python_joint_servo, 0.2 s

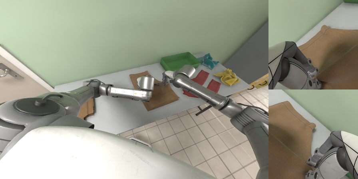R joints 51 36 -63 98 45 -55 27, 671 -46 868, 0 0 -100, 72 70 0, 5, tips 15 32 135, 26 52 135, 2 54 136, -11 51 131. L joints 39 31 -66 118 12 -113 106, 548 112 868, 1 0 -100, -85 -53 -1, 2, tips 16 -36 135, 26 -53 135, 9 -55 136, -11 -53 133. Torso joints 767. Base. Head 20 54. Camera 124 25 1455, 54 20 -82, 35 -94 0
right.servo_j([0.886, 0.635, -1.099, 1.714, 0.782, -0.956, 0.474])
right.gripper.move(0.005)
right.move_thumb(0.015, 0.032, 0.135)
right.move_index(0.026, 0.052, 0.135)
right.move_middle(0.002, 0.054, 0.136)
right.move_ring(-0.011, 0.051, 0.131)
left.servo_j([0.687, 0.539, -1.158, 2.068, 0.209, -1.967, 1.854])
left.gripper.move(0.002)
left.move_thumb(0.016, -0.036, 0.135)
left.move_index(0.026, -0.053, 0.135)
left.move_middle(0.009, -0.055, 0.136)
left.move_ring(-0.011, -0.053, 0.133)
torso.move(0.767)
base.move(0.000, 0.000, 0.000)
head.move(0.352, 0.949)

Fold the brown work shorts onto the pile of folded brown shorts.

right.servo_j([0.926, 0.660, -1.078, 1.762, 0.827, -1.015, 0.497])
right.gripper.move(0.000)
right.move_thumb(0.020, 0.070, 0.119)
right.move_index(0.019, 0.034, 0.126)
right.move_middle(0.005, 0.042, 0.130)
right.move_ring(-0.011, 0.052, 0.131)
left.servo_j([0.753, 0.571, -1.145, 2.132, 0.306, -2.017, 1.877])
left.gripper.move(0.000)
left.move_thumb(0.021, -0.075, 0.118)
left.move_index(0.020, -0.033, 0.126)
left.move_middle(0.006, -0.043, 0.130)
left.move_ring(-0.011, -0.051, 0.132)
